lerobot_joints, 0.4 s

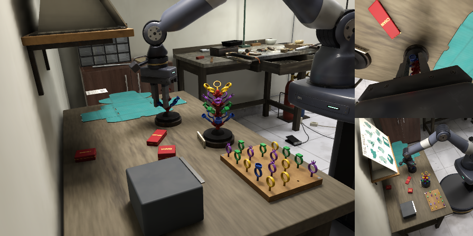R joints 23 59 59 -1 62 127, 593 -226 878, -1 -1 -100, 51 -86 0, 26. Torso joints 521. Base. Camera 917 552 1151, -41 -84 -36, -89 46 -6
{"j1.pos": 22.6, "j2.pos": 59.4, "j3.pos": 58.8, "j4.pos": -0.9, "j5.pos": 62.3, "j6.pos": 127.2, "grip.pos": 24, "t1.pos": 521.4, "forward.pos": 0.0, "left.pos": 0.0, "turn_left.pos": 0.0}

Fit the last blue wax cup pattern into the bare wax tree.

{"j1.pos": 22.2, "j2.pos": 58.5, "j3.pos": 58.1, "j4.pos": -1.0, "j5.pos": 63.7, "j6.pos": 127.4, "grip.pos": 25, "t1.pos": 521.4, "forward.pos": 0.0, "left.pos": 0.0, "turn_left.pos": 0.0}
